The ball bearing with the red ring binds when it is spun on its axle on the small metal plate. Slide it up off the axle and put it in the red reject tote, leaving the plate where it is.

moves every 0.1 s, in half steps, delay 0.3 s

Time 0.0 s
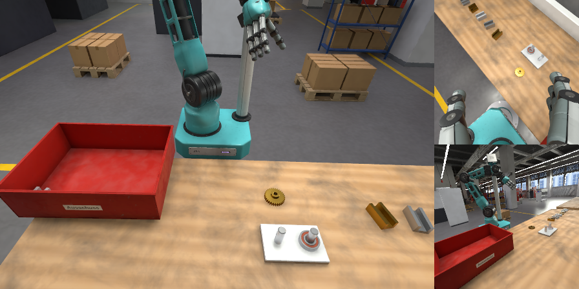C540 R533547403545578456437492422106t500436622i519562623m500562623r481562623

hold
Ri500502499r500502499
Ri500509496r500509496
Ri500512494r500512494
Ri500519488r500519488
Ri500515490r500515490
Ri500511492r500511492
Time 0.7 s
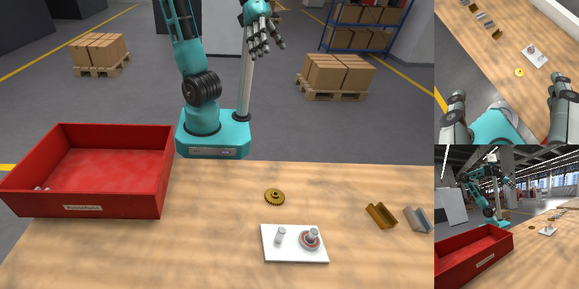C540 R533547403545578456437492422106t500436622i519565622m500562623r481565622

Ri500506495r500506495
hold
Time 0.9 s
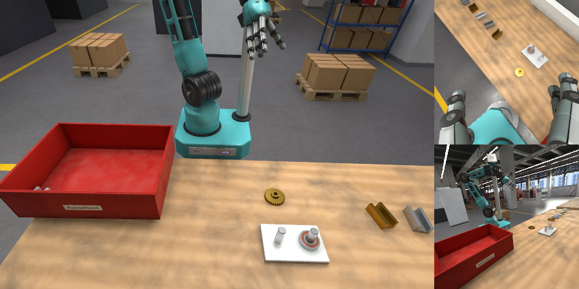C540 R533547403545578456437492422106t500436622i519574618m500562623r481574618

Ri500502498r500502498
R503508492500502500500t500504500m500496500
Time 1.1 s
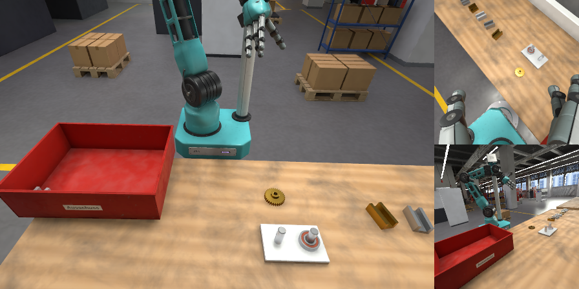C540 R533547403545578456437492422106t500436622i519583611m500562623r481583611

R508520481500506500500t500507500m500493500
R516534463500514500500t500510500m500490500
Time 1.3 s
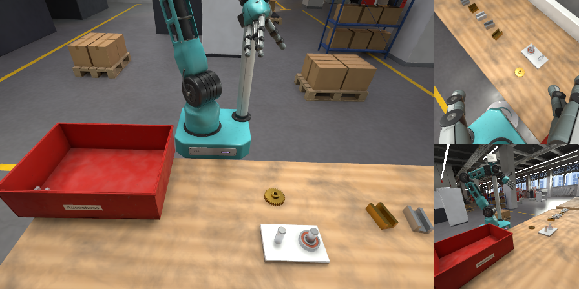C540 R533547403545578456437492422106t500436622i519585609m500562623r481585609

R521548448500520498500t500511500m500490500
R524558438500528498500t500510499m500490499
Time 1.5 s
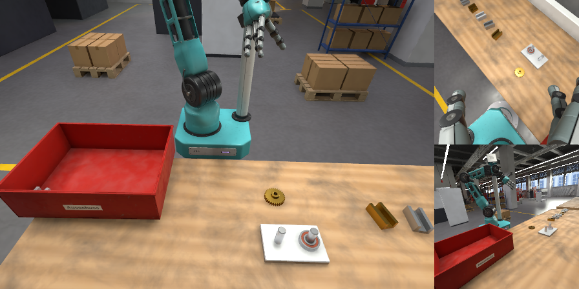C540 R533547402544578456437492423106t500437622i519586609m500561623r481586609

R524562436498532498500t500508499m500496499
R526560438498534498500m500496500
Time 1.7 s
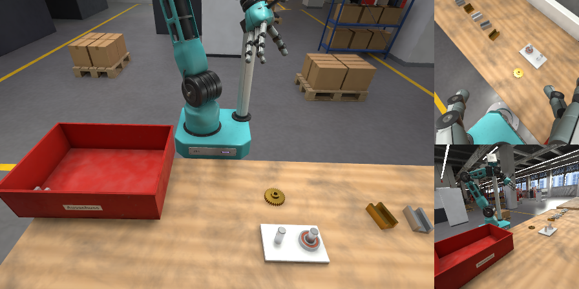C540 R535551399542578454433493426098t500442622i519586608m500555624r481586608

R524556440498536498500t500499501i500499501m500492501r500499501
R523554444498536498500t500513502i500496503m500471498r500496503
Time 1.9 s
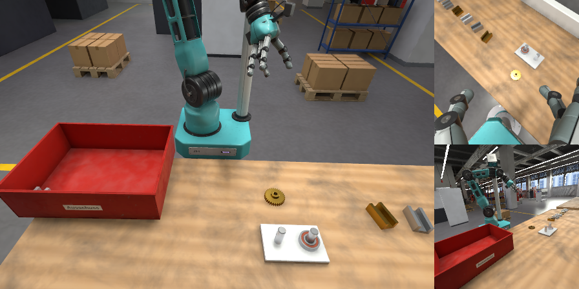C540 R537557392538578450426494433085t500449622i519586608m500549624r481586608

R523552446500536498500t500498500i500501500m500499500r500501500
R523550448500536498500t500501499i500501499r500501499
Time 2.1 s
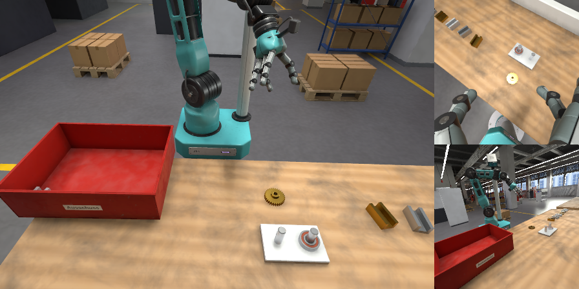C540 R540564384532578446418494443080t500452622i519586608m500547623r481586608

R521548448498536498500t500501499m500511500
R521548448498534498500t500500499m500507499
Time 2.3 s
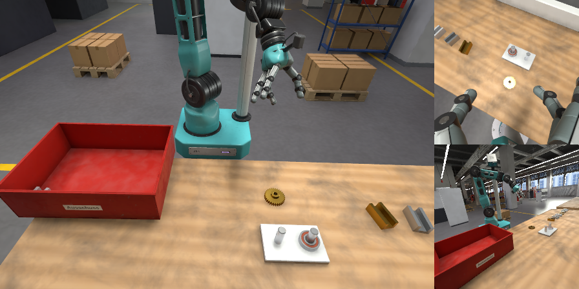C540 R542570378525577441411494455070t500453623i519585609m500538624r481585609

R521548450498534498500
R521548448500536498500
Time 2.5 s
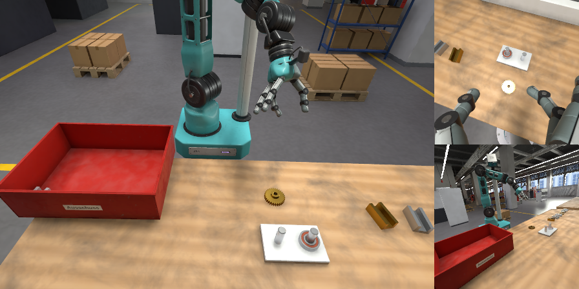C540 R544576372517577439405495468068t500454623i519585609m500537624r481585609

R521548448500536498500
R521552446498536498500
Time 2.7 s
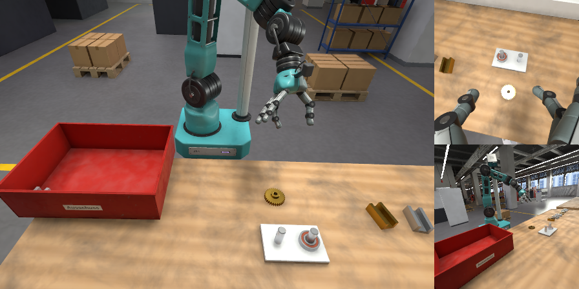C540 R546581366509577437402496481072t500455622i519586608m500542623r481586608

R521552446498534498500
R523554444500534498500
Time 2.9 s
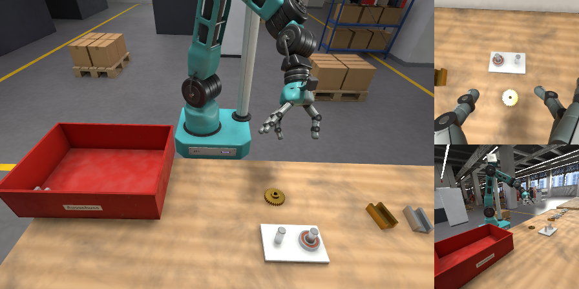C540 R549586360501577436400497495074t500455622i519586608m500544623r481586608

R526558440500536498500
R526564438498534500500
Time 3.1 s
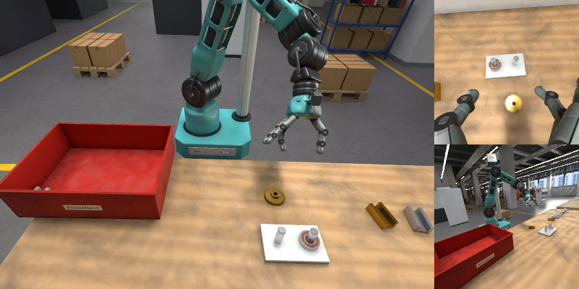C540 R551592354493577436400498509075t500455622i519586608m500544623r481586608

R526570434498532500500
R524566438498528498500
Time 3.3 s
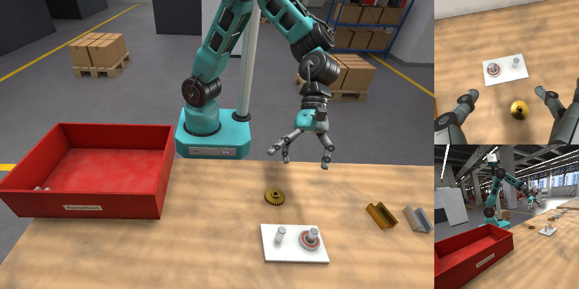C540 R553598348485577438402498522075t500455622i519586608m500544623r481586608

R521560446500520498500
R516548457500510498500
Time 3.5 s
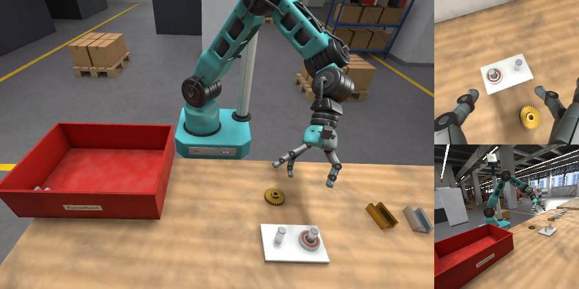C540 R556605341477577440406499535075t500454622i519586608m500544623r481586608

R511536469498504500500
R508522483
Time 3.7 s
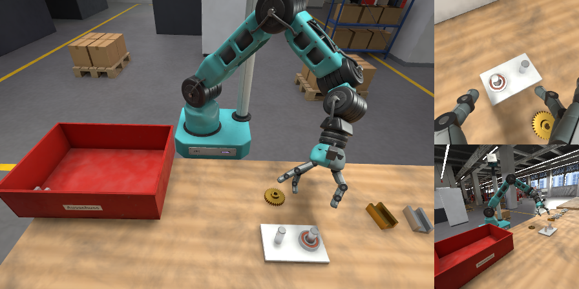C540 R558613334470576443411499545075t500454622i519586608m500544623r481586608

R503510492500500500500
hold
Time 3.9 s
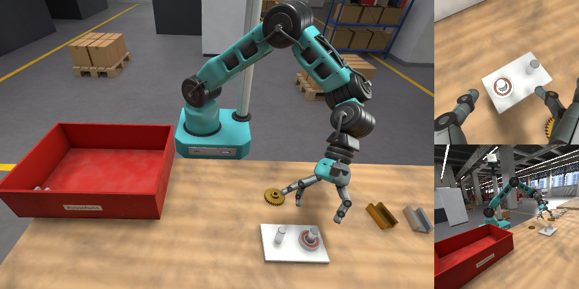C540 R560618329468577445413500549075t500454622i519586608m500544623r481586608

hold
R500502500t500501500m500499500
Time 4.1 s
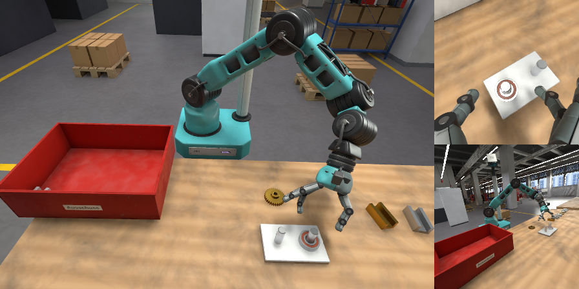C540 R561621326468576444413500550075t500454622i519586608m500544623r481586608

R499516494t500504500m500496500
R495532489t500510500i500499501m500485500r500499501
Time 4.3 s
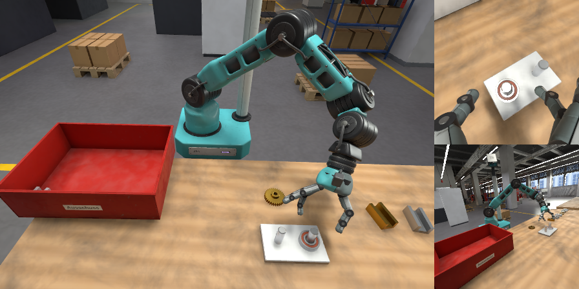C540 R561621326468577444413500550075t500454622i519586608m500544623r481586608

R495548487t500501500i500501500m500498500r500501500
R497556490t500501500m500498500
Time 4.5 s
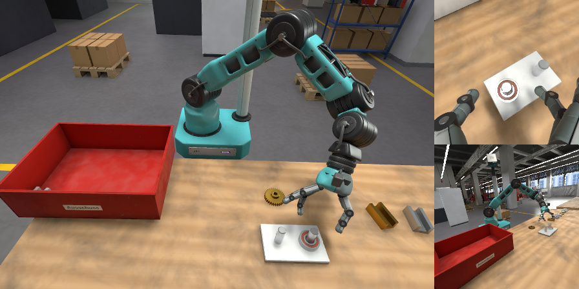C540 R561622326468577444413500550074t500455622i519586608m500544623r481586608

R497554494m500504500
R498548498i500499501r500499501
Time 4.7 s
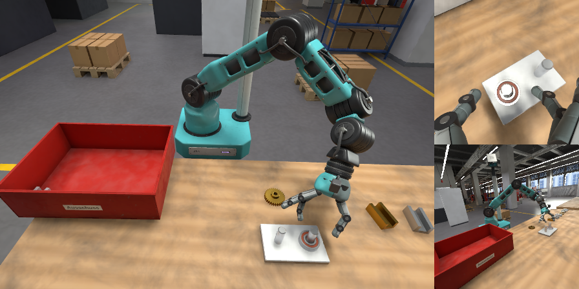C540 R560626325468577444413500550062t500459622i519586609m500537623r481586609

R500538500i500501499r500501499
R500524500i500501499r500501499
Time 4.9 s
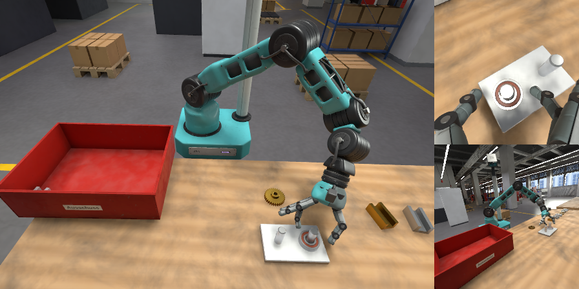C540 R560633323468577444413500550064t500459622i519587608m500538623r481587608

R500512500
hold
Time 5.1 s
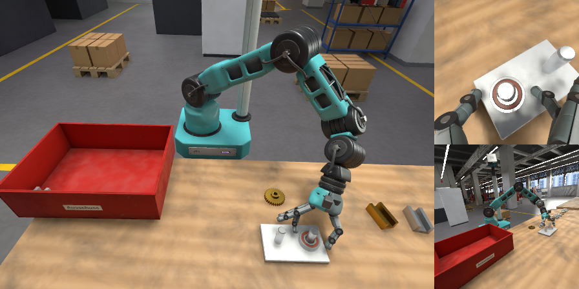C540 R560638323468577444413500550066t500459622i519586609m500539623r481586609

hold
Ri500501499m500498500r500501499
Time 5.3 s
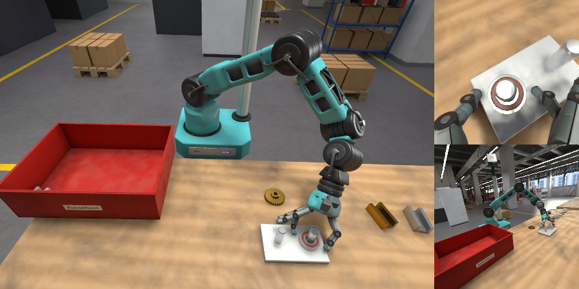C540 R560640323468577444413500550066t500459622i519586609m500539623r481586609

Rt500504500m500495500
Rt500507500m500491500
Rt500510500m500489500
Rm500494500
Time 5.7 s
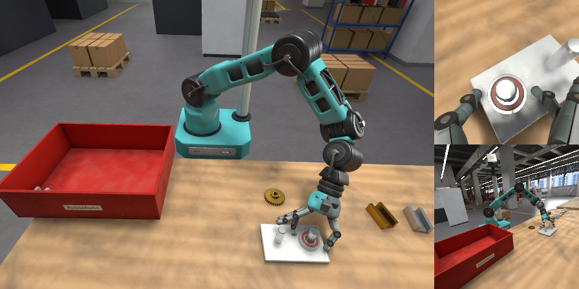C540 R560640323468577444413500550065t500459622i519585610m500539623r481585610

Rt500507500m500501500
Rt500499500m500499500
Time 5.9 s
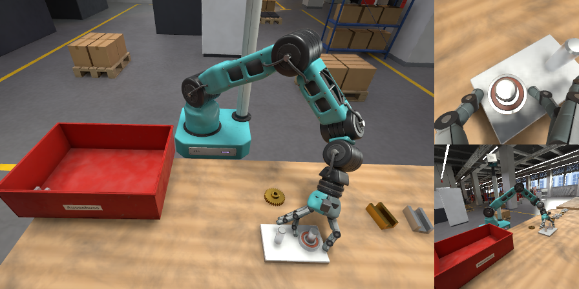C540 R560640323468577444413500550056t500462622i519585610m500534623r481585610

Rt500513497i500499500m500477494r500499500
Rt500526492i500498502m500458483r500498502
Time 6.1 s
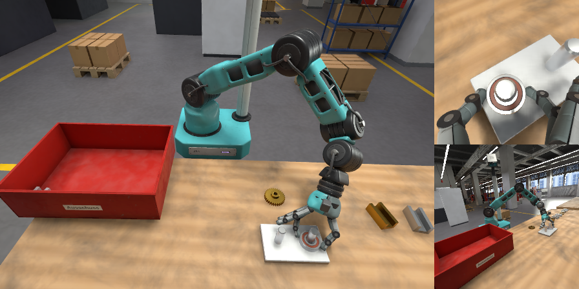C540 R560640323468577444413500550050t500467622i519585610m500531623r481585610

Rt500536485i500495504m500450471r500495504
R500498500i500495504m500452472r500495504
R500486500t500537484i500495504m500451470r500495504
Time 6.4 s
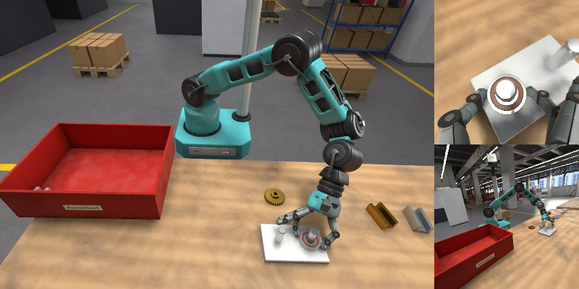C540 R560640323468577444413500550048t500467622i519584610m500530623r481584610

R500474500i500495503r500495503
R500462500m500450470
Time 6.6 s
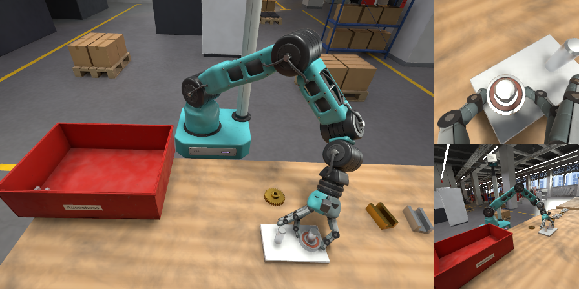C540 R560640323468577444413500550044t500469621i519582613m500528623r481582613

R500452500
R500448500i500495503r500495503
